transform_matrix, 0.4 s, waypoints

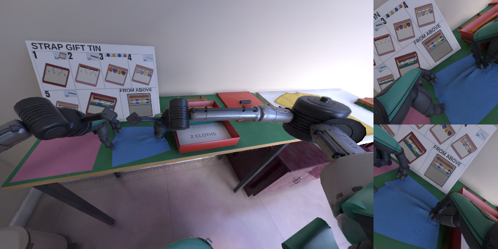R 518 -84 18, 3 14 -99, 100 -6 2, 0, tips 14 46 125, 24 50 125, 7 57 127, -10 43 56, -22 42 51. L 543 69 32, -1 -14 -99, -98 22 -2, 56, tips 15 -11 124, 24 -82 125, 6 -82 126, -10 -40 66, -22 -39 59. Base. Head -22 30. Camera 190 -34 397, 65 -33 -69, -37 -93 9
right matrix: 0.059 0.998 0.029 0.518 0.988 -0.063 0.139 -0.084 0.140 0.021 -0.990 0.018; gripper: 0.000; thumb: 0.014 0.046 0.125; index: 0.024 0.050 0.125; middle: 0.007 0.057 0.127; ring: -0.010 0.043 0.056; little: -0.022 0.042 0.051
left matrix: -0.221 -0.975 -0.011 0.543 -0.965 0.220 -0.145 0.069 0.144 -0.021 -0.989 0.032; gripper: 0.056; thumb: 0.015 -0.011 0.124; index: 0.024 -0.082 0.125; middle: 0.006 -0.082 0.126; ring: -0.010 -0.040 0.066; little: -0.022 -0.039 0.059
base: 0.000 0.000 0.000
head: -0.388 0.530

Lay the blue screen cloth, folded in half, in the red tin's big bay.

right matrix: 0.060 0.998 0.028 0.518 0.988 -0.063 0.139 -0.085 0.140 0.020 -0.990 0.017; thumb: 0.017 0.063 0.118; index: 0.021 0.042 0.122; middle: 0.005 0.046 0.121; little: -0.021 0.041 0.051
left matrix: -0.221 -0.975 -0.012 0.543 -0.965 0.220 -0.144 0.068 0.143 -0.020 -0.989 0.014; index: 0.024 -0.082 0.126; ring: -0.010 -0.040 0.065; little: -0.021 -0.040 0.058
